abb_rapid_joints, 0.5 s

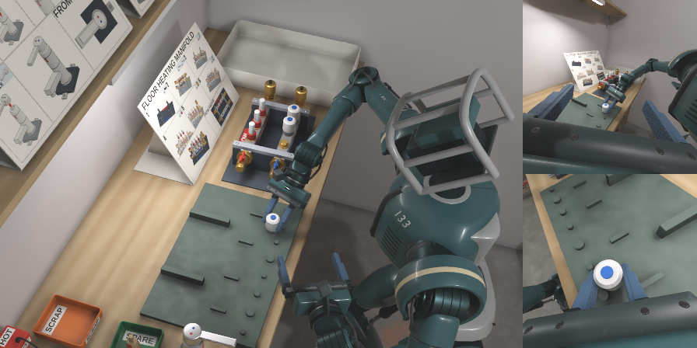R joints 58 72 -81 131 -117 36 8, 394 -150 843, 40 58 -71, 83 -56 0, 37. L joints 13 39 21 137 -63 72 -31, 321 160 1113, 23 -97 -7, -97 -22 -12, 110. Torso joints 329. Base. Camera 431 953 2241, 0 -68 -74, -100 -5 4
T_ROB_R: MoveAbsJ [57.9,72.0,-80.5,131.3,-116.9,36.2,7.6], vmax, fine, tool0;
T_ROB_R: g_MoveTo 36.8;
T_ROB_L: MoveAbsJ [12.6,38.9,21.3,137.1,-63.3,72.1,-30.7], vmax, fine, tool0;
T_ROB_L: g_MoveTo 110.0;
Set_torso [329.2];
Set_base [0.0,0.0,0.0];

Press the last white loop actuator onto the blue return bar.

T_ROB_R: MoveAbsJ [62.0,74.7,-78.0,132.9,-106.5,39.2,1.3], vmax, fine, tool0;
T_ROB_R: g_MoveTo 0.3;
